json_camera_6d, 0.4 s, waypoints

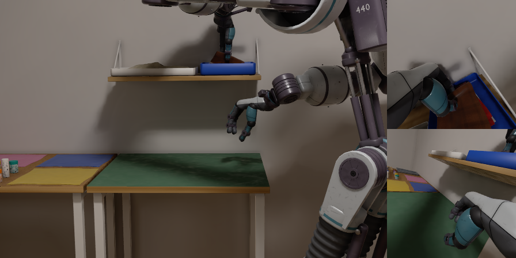R 159 13 2037, -36 90 24, -53 -41 74, 44, tips 21 26 153, 30 90 155, 6 90 154. L 135 -295 2251, 2 98 21, 2 21 -98, 20, tips 21 -38 153, 30 -79 155, 6 -78 154. Base. Camera 1202, -1 -99 -14
{"right": {"position": [0.159, 0.013, 2.037], "rotation": [-0.768, -0.145, -0.624, -0.528, -0.408, 0.745], "gripper": 0.044, "thumb": [0.021, 0.026, 0.153], "index": [0.030, 0.090, 0.155], "middle": [0.006, 0.090, 0.154]}, "left": {"position": [0.135, -0.295, 2.251], "rotation": [1.000, -0.025, 0.013, 0.018, 0.211, -0.977], "gripper": 0.020, "thumb": [0.021, -0.038, 0.153], "index": [0.030, -0.079, 0.155], "middle": [0.006, -0.078, 0.154]}, "base": [0.000, 0.000, 0.000]}

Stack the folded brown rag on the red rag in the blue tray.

{"right": {"position": [0.159, 0.013, 2.038], "rotation": [-0.768, -0.144, -0.624, -0.528, -0.408, 0.745], "gripper": 0.043, "thumb": [0.021, 0.027, 0.153], "index": [0.030, 0.089, 0.154], "middle": [0.006, 0.090, 0.154]}, "left": {"position": [0.132, -0.352, 2.243], "rotation": [0.999, -0.034, 0.010, 0.020, 0.305, -0.952], "gripper": 0.020, "thumb": [0.021, -0.037, 0.153], "index": [0.030, -0.078, 0.155], "middle": [0.006, -0.079, 0.155]}, "base": [0.000, 0.000, 0.000]}
